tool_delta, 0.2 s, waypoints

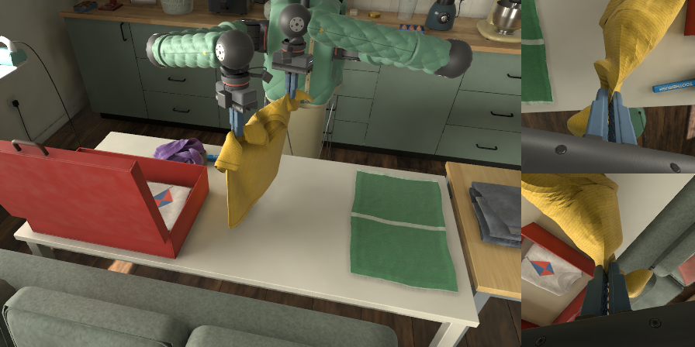R -58 550 845, -1 99 -10, 65 -7 -76, 4. L 94 550 1048, -1 99 -11, -87 5 49, 4. Base. Camera 1739, 0 64 77, 100 -1 0

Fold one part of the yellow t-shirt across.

R491497496498497515496 L518466499502502515496 B500500500
